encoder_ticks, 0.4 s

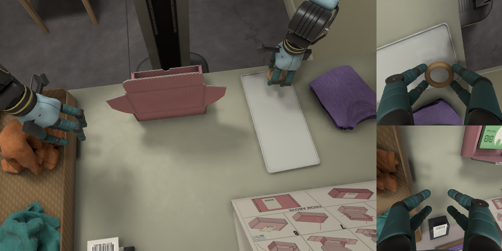R joints 93 68 -94 110 95 -71 -50, 482 -242 947, 17 26 -95, -4 97 25, 31, tips 18 -23 131, 19 24 131, -19 23 131, -19 -23 132. L joints 80 89 -99 131 77 -76 27, 335 332 847, 0 0 -100, -96 27 0, 44, tips 18 31 131, 19 -30 131, -19 -29 131, -19 30 131. Torso joints 672. Base. Camera 694 28 1507, -33 2 -94, 12 99 -2
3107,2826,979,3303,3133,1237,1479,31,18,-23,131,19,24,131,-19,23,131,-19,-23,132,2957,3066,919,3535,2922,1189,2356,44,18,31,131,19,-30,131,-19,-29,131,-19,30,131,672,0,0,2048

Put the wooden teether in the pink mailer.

3107,2826,979,3304,3132,1237,1479,31,18,-23,132,19,23,131,-19,24,131,-19,-23,132,2961,2993,941,3572,2924,1151,2239,30,18,26,131,19,-23,130,-19,-23,130,-19,23,130,672,0,0,2048
